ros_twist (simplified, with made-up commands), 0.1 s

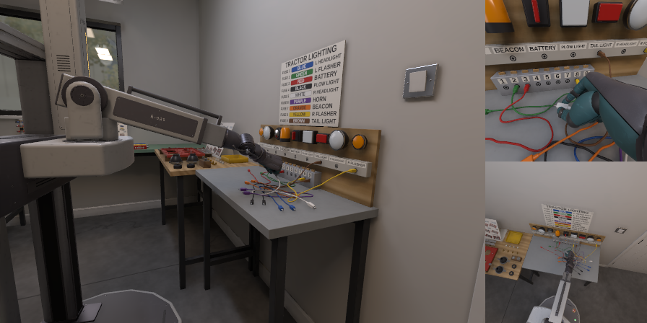R 719 165 846, 23 59 -77, 96 -28 8, 0, tips 18 40 122, 16 61 122, 7 32 71, -8 28 65, -17 31 56. Base. Camera 334 -853 1074, 23 96 -17, 97 -23 2

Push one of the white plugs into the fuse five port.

twist: {linear: {x: 0.008, y: 0.011, z: 0.007}, angular: {x: 0.02, y: -0.01, z: -0.45}}
gripper: {position: 0.000}
thumb: {thumb_x: 0.003, thumb_y: 0.031, thumb_z: -0.030}
index: {index_x: 0.011, index_y: -0.044, index_z: -0.021}
middle: {middle_x: 0.000, middle_y: 0.000, middle_z: 0.000}
ring: {ring_x: 0.000, ring_y: 0.000, ring_z: 0.000}
little: {little_x: 0.000, little_y: 0.000, little_z: 0.000}
cmd_vel: {linear: {x: 0.000, y: 0.000}, angular: {z: 0.00}}
